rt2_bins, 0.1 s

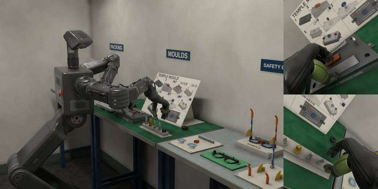R 417 -304 97, 0 0 -100, 99 13 0, 28, tips 15 25 125, 24 68 126, 6 68 125, -10 40 66, -21 39 59. L 364 53 60, 28 5 -96, -95 -14 -28, 39, tips 15 -19 124, 21 -73 125, 4 -73 125, -13 -74 122, -28 -76 109. Base. Camera -385 -1927 600, 38 90 -20, 92 -39 -1

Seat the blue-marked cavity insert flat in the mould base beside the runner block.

0 128 128 128 128 128 128 180 128 128 128 128 128 128 128 128 128 128 128 128 128 128 128 127 128 131 128 128 128 155 128 128 128 128 128 128 128 128 128 128 128 128 128 128 128 128 128 128
